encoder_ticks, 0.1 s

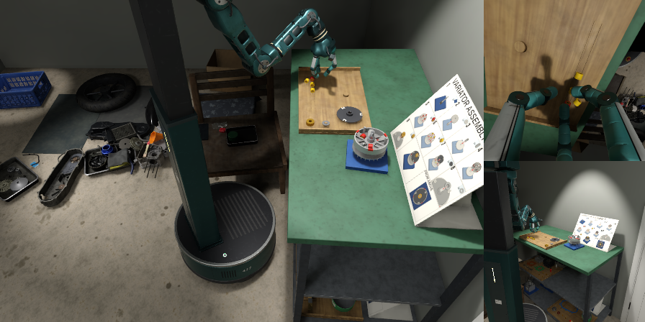R joints -10 21 98 -32 -92 -135, 524 23 92, 0 -1 -100, -73 69 0, 27, tips 0 -22 152, 19 11 153, -19 11 153. Torso joints 763. Base. Camera -290 -1075 964, 25 65 -72, 91 -42 -6
1929,2282,3158,1688,1005,514,27,0,-22,152,19,11,153,-19,11,153,763,0,0,2048

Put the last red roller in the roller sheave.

1884,2294,3123,1711,1045,498,27,0,-22,152,19,11,153,-20,11,153,763,0,0,2048
